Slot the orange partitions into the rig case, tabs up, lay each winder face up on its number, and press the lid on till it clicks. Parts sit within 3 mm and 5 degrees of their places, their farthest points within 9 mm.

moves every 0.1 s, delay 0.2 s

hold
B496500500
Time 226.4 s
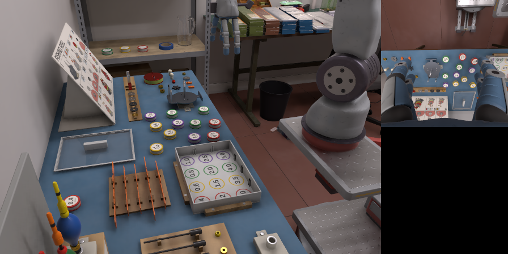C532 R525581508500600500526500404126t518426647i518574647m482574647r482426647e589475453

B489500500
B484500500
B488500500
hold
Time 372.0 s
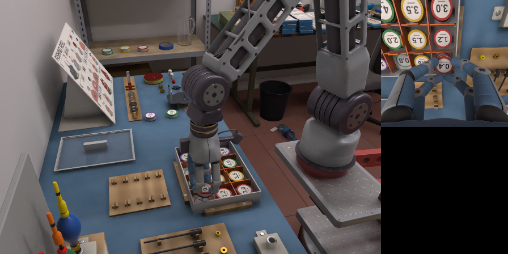C532 R506630388499600493526494404022t519482647i518520646m482507645r482491645e570505424

R499510501
R499509501
R500506500
hold
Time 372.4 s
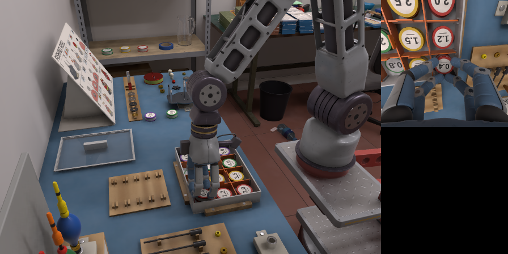C532 R505635388497599483525484405022t519482647i518520646m482507645r482491645e568505426

Ri500496499m500502500r500499500
Rt500501500i500498500m500508502r500493502
Rt499500500i500499500m500511502r500490502
Rm500511502r500489502
Rm500508501r500490501
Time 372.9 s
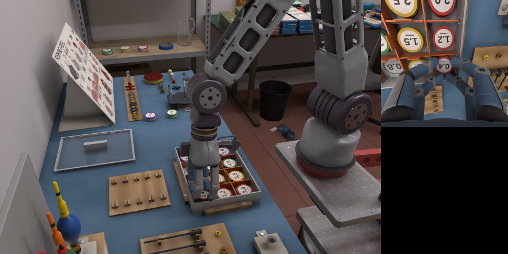C532 R506635388497599483525484405022t519482647i518520647m482510646r482490645e567506426

Rm500504500
Rm500501500r500495500
hold
hold
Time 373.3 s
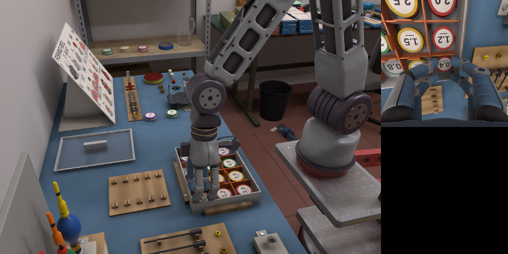C532 R506636388497599483525484405021t518482647i518519646m482519647r482480647e567506426

R500494500r500499501
R500489501501500500500t500497500i500502500m500502500r500497501
R499486503509500498500t500495500i500504500m500504500r500496500
R495486508517501496500r500498500
R488487525513503497500r500500499
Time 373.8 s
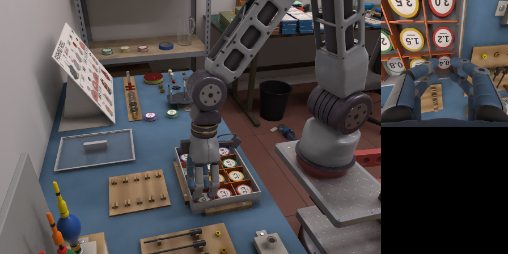C532 R506633388497599484525485404022t518481647i518519646m482519647r482478647e569505426

R482489542505505499500
R479491550501506500500
R479492550500506500500r500501500
R479491550500505500500
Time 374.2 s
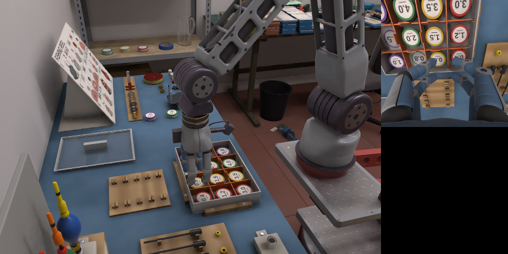C532 R501628399500600500521500402030t518477647i518523647m482523647r482476646e568505427

R479491551501505500500
R479492551501506500500
R479492550501506500500
R479491550501506501500
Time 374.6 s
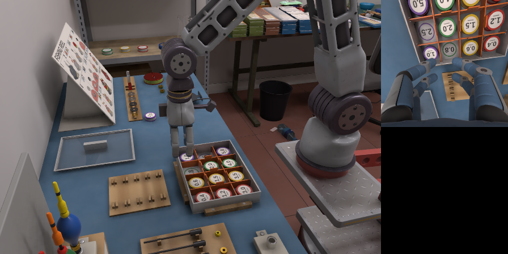C532 R491624421500600500513500401030t518477647i518523647m482523647r482477646e566505435

R479491550501506501500
R479491550500506500500
R479492550500506500500
R479491550501506500500
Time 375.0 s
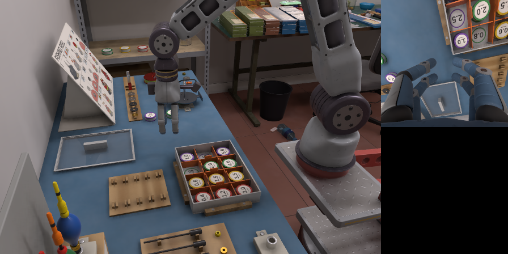C532 R481620443500600500504500400030t518477647i518523647m482523647r482477646e561507442

R479491550501505500500
R479492550501505500500
R479492550500506500500
R479492550500506500500
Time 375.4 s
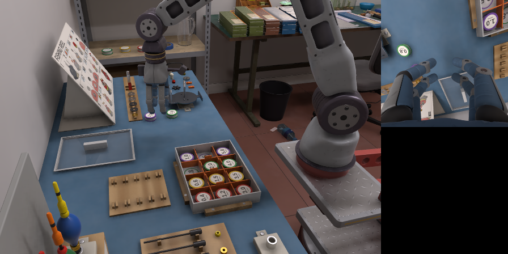C532 R472616464501600500495500400030t518477647i518523647m482523647r482477646e554510450

R480496547501506501500
R486516534501504501500
R492536519
R496539507500501500500
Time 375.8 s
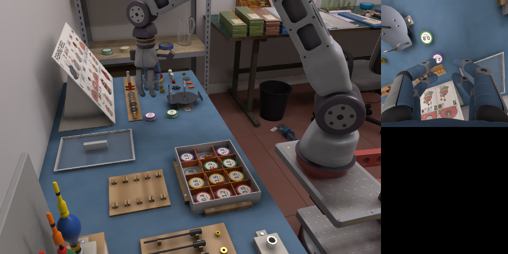C532 R462613485500600500486500401030t518477647i518523647m482523647r482477646e546516459

R499530502
R501516500
hold
R500500499
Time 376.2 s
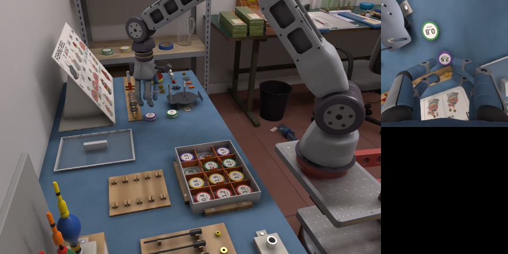C532 R460627491500600500484500401030t518477647i518523646m482523647r482477646e539522463

hold
hold
hold
hold
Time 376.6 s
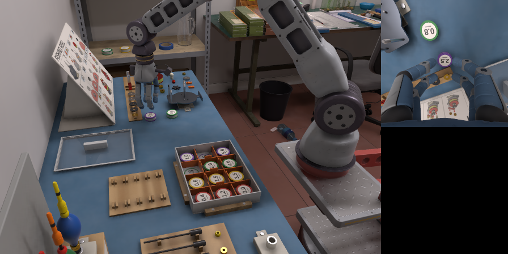C532 R460629490500600500484500401030t518477647i518523647m482523647r482477646e539522463

R501509500
R501517499501500500500
R501520499
R500516499
R501514500
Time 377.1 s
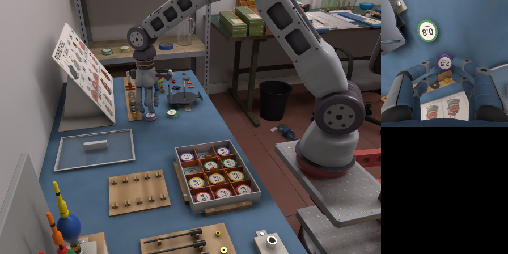C532 R460634490500600501485501401030t518477647i518523647m482523647r482477646e538523463

R501511500
R500506500
hold
hold
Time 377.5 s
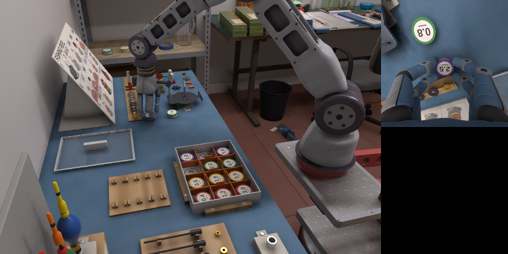C532 R460639490500600501484501401030t518477647i518523647m482523647r482477646e536525464

R500500500t500502500i500498500m500498500r500501500
Rt500505500i500495500m500494500r500504500
hold
Rt500505500i500495500m500494500r500504500
Rt501500500i500498500m500499500r500504500
Ri500501500r500505500
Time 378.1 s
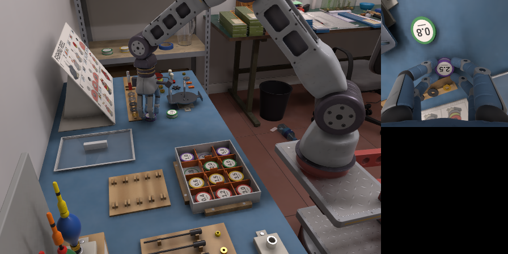C532 R460639490500600501484501401024t518480647i518520647m482519647r482480646e535525464

Rm500500499
Rr500505500
Rr500506500
Ri500499500
Rr500507499
Rr500508499
hold
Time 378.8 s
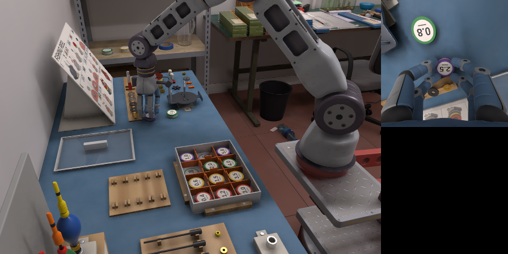C532 R460639490500600501484501401024t519480647i518520647m482519647r482484648e535525464

Rr500508499
Rr500509499
hold
Rt499502499i500497499m500498499r500506497
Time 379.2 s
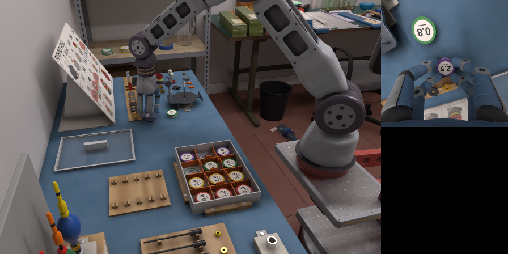C532 R460639490500600501484501401024t519480647i518521647m482519647r482486648e536525464

Rt499505499i500493498m500494499r500509496
hold
Rt500503499
Rm500495498r500510496
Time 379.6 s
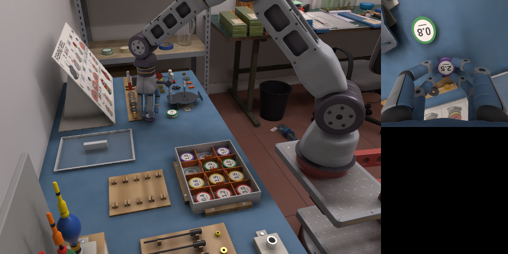C532 R460639490500600501484501401022t518482646i518520647m482519646r482487648e536525464

hold
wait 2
R500491500
R500479500
R500464500
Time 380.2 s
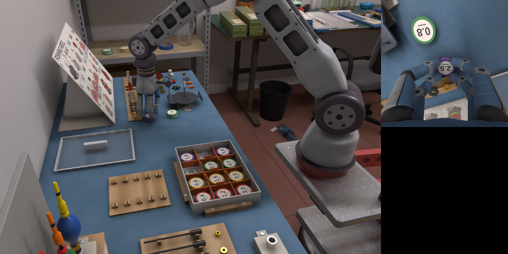C532 R460639490500600501484501401019t518485645i518520647m482517646r482487648e536525464

R500455499i500495499m500499500
R501447499t500501500m500499500
R503449496500499500500t500500501i500500501m500501502r500499502
R514468482500496500500t500502501i500498501m500499502r500500502
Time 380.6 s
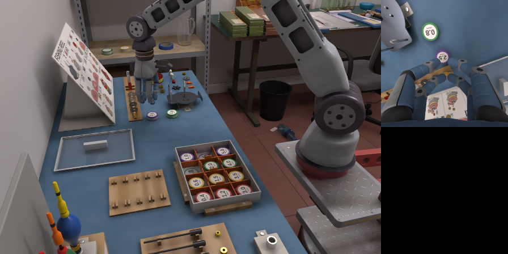C532 R460622490500600501484501401013t518485645i518514645m482513645r482496644e541520462

R526492467500493499500t500502501i500498501m500498501
R532507460500492499500t500504501i500496501m500496501
R532512459499492500500t500504500i500496500m500495500
R522509473499494500500t500505500i500495500m500495500
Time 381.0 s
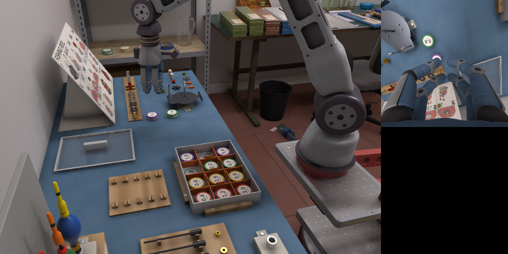C532 R468612480500600501491501400009t518487646i518512646m482513646r482496646e550513457

R508504490t500505500i500495500m500494500
Rt500505500i500495500m500494499
Rt500501500i500499500m500497499
R500501501500502500500t500501499i500497498m500496498r500504498
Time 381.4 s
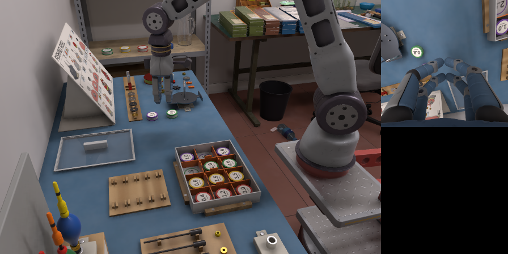C532 R476615471500600501498501400000t518492647i518507647m482509648r482495647e558509452

R497504504500511500500t500496500i500502499m500502499r500498499
R493507509500522500500t500489500i500511500m500510500r500489500
R490510514500534500500t500485500i500516500m500514499r500483500
R488512517500541500500m500513500
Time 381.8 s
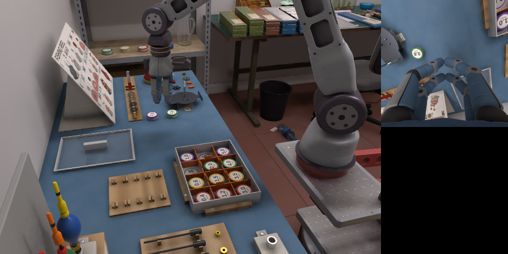C532 R475616472500600500487500401000t518491647i518507646m482509647r482494647e557509452

R487513518500544500500r500490500
R487513519500545500500
R487513518500545500500
R487513518500545500500
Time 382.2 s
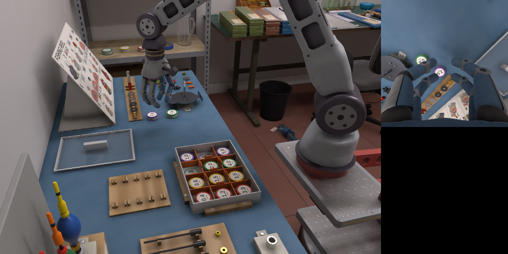C532 R470621480500600500432500426028t518478647i518522646m482522647r482478647e550513456

R487513518501545500500
R488513517501543500500
R490510514500535501500
R493507510500525501500
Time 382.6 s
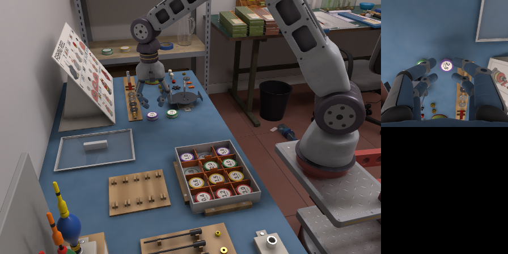C532 R464627487501600500401501485029t518477647i518523646m482523647r482477647e543518460

R497503505500513500500
hold
R500500500
hold
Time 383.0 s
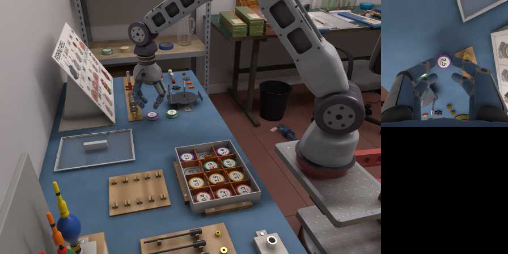C532 R461629491500600500401500516029t518477647i518523646m482523647r482477647e540522463

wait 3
R501508500500497500500
R502516501501494500500
R502519501501493500500
R501516500500495501500
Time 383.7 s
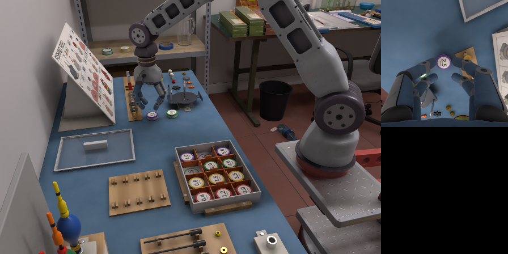C532 R461631491500600500401500512029t518477647i518523646m482523647r482477647e539522463

R501513500
R501510500500499500500
R500506500
hold
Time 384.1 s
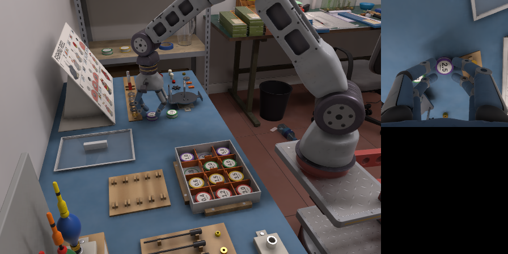C532 R462638491500600500400500507029t518477647i518523646m482523647r482477647e537524464

hold
Rt500502500i500499500m500498500r500502500
Rt500505500i500496500m500495500r500505500
hold
Rt500505500i500496500m500495500r500505500
Rt500505500i500495500m500495500r500505500
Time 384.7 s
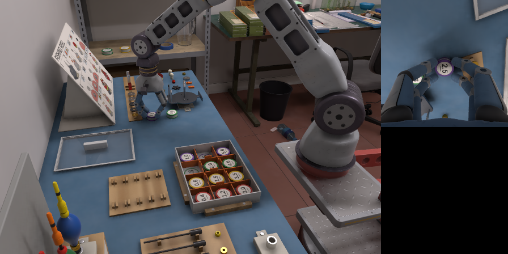C532 R462639491500600500400500506025t518480647i518521646m482520647r482480647e537524464

Rt500502500m500499500r500506500
Rt500499500i500495500r500506500
Ri500499500r500506500
Rt500504499i500495498m500494498r500506498
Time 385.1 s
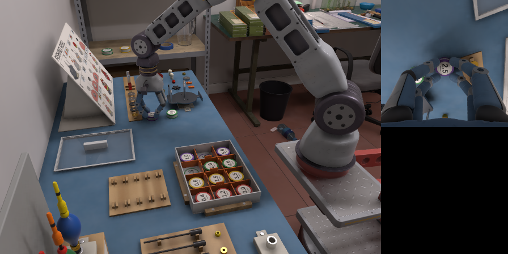C532 R462639491500600501400500506018t518484647i518518647m482518647r482484647e537524464

Rt500506499i500494498m500493498r500507497
hold
hold
hold
hold
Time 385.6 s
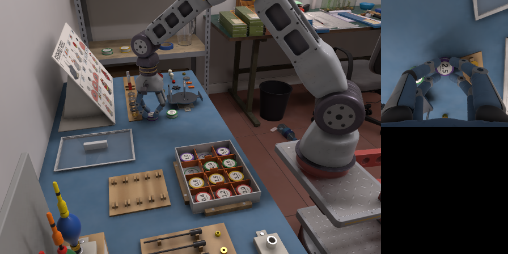C532 R462639491500600501400500506015t518486647i518517647m482517647r482484648e537524464

R500491500t500502499
R502480498
R508473489500498500500
R516474477500497500500
R525483466500495500500
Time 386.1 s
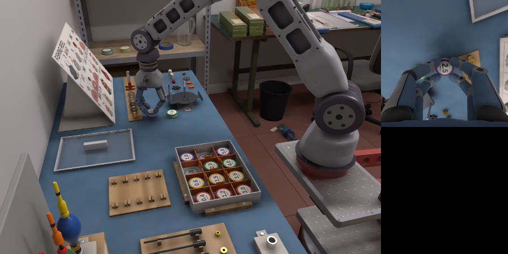C532 R463633490500600501400500506016t519486646i518517647m482517647r482484647e538523464

R532494459500493500500
R534500455500493500500
R535501454500493499500
R534501454499493499500
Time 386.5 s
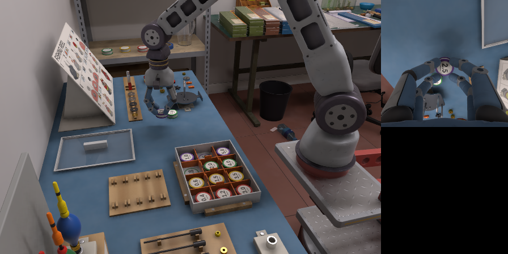C532 R474627475499600501400499497016t519486646i518517647m482517647r482484647e550513456

R534501455499493500500
R534501455500493500500
R534501454500493499500
R534501455499493499500
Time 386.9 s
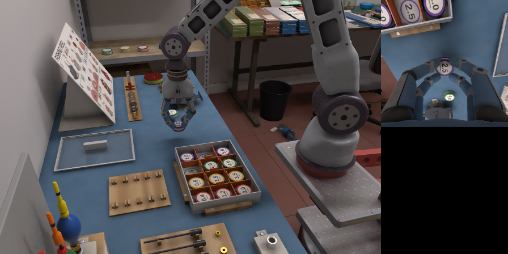C532 R490628456499600501401499487016t519486646i518517647m482517647r482484647e562507447

R533501457499493500500
R527500464500494500500
R519500474500496499500
R511500486499498499500
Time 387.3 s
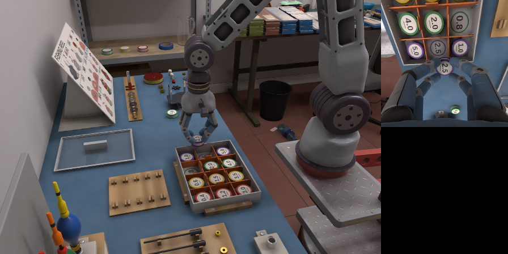C532 R505628437499600501403499476016t519486646i518517647m482517647r482484647e574502441

hold
hold
hold
hold
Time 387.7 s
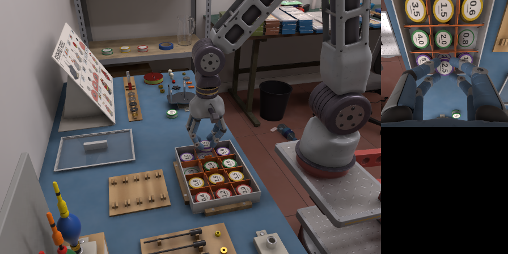C532 R509628432500600501404500474016t519486646i518517647m482517647r482484647e578501439

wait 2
R500509500
R500518501499500500500
R500518501
R501513500
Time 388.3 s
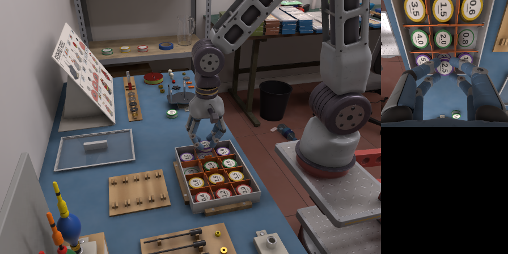C532 R509630432500600500403500474016t519486646i518517647m482517647r482484647e577502439

R500511500500499500500
R500509500
R500506500
Rr500507497
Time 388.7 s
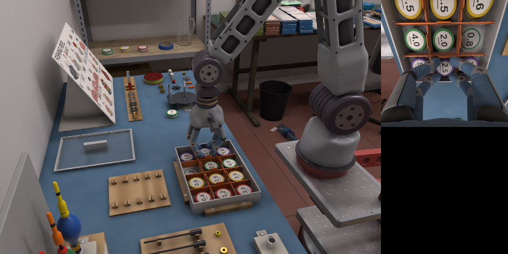C532 R509636432500600500404500473016t519486646i518517647m482517647r482484647e572503438

Rt500501499i500496498m500497499r500504498
Rt500498500i500499499m500500499r500500499
Rt500497500i500501499m500503500r500498499
Rt500496500i500502500
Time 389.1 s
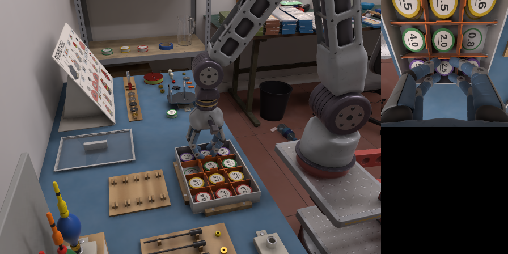C532 R509637432500600500404500473016t519485646i518517647m482516647r482484647e571503438

Rm500504501r500497500
Rm500505501
Ri500502501
Ri500503501m500505501r500496501
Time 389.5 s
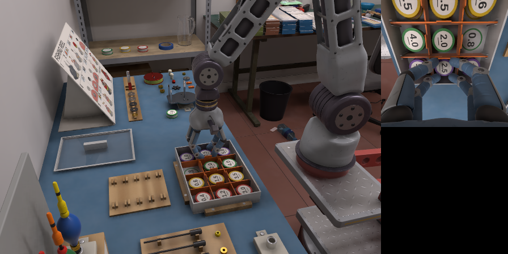C532 R509638432500600499404500473020t519481646i518517646m482516646r482483646e571503438

Rm500506501
Rr500495501
Ri500503501m500506502
R500499501m500506502
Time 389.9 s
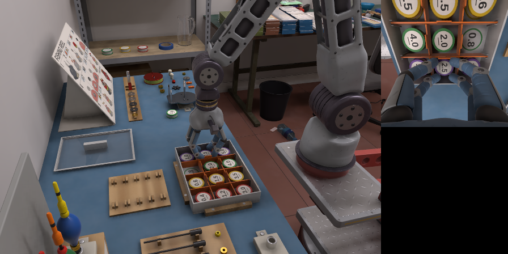C532 R509638432500600500404500473021t519481646i518518646m482517646r482483646e571503438

R500494501i500504501m500507502r500494502
R498487503500501500500t500497501i500507501m500510502r500491502
R496481509t500496500i500504500m500510501r500492501
R491481520501503500500m500504500r500496500
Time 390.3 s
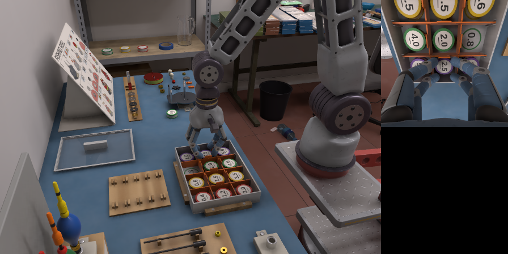C532 R509636432500600500404500473024t519481646i518520647m482521647r482479647e572503438

R484489538501505500500i500500499m500501499
R479498547500507500500m500497499r500502499
R478502551500507500500m500496499
R478502551501507500500
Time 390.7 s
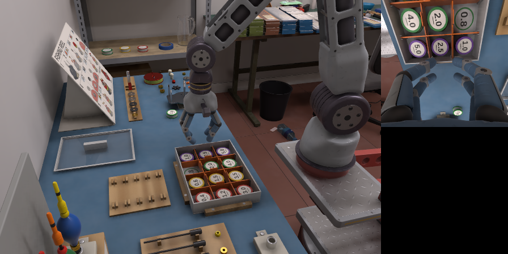C532 R504630444500600500402500479030t519477646i518523647m482527647r482474647e574502441

R478502551501507500500r500502500
R478503550501507500500r500501500
R478502550501507500500
R478502550501507501500
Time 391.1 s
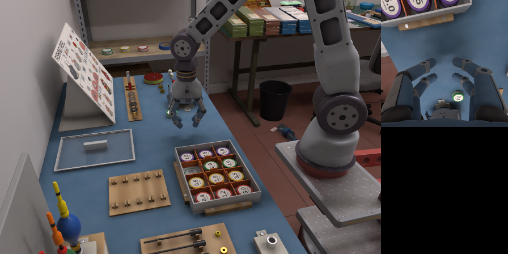C532 R494631465500600499401500490030t519477646i518523646m482524647r482476647e564506449

R478502550501507501500
R479502546501507500500
R484502536500505500500
R489501524500503500500
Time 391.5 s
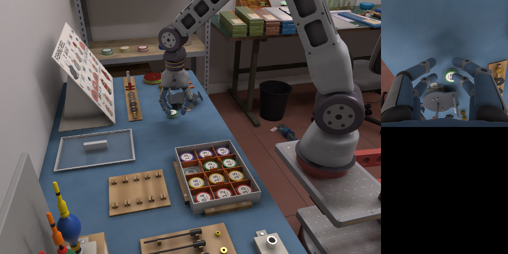C532 R483632487500600500400500500030t519477646i518523646m482523647r482477647e555511459

R495500511
R499500503
hold
hold
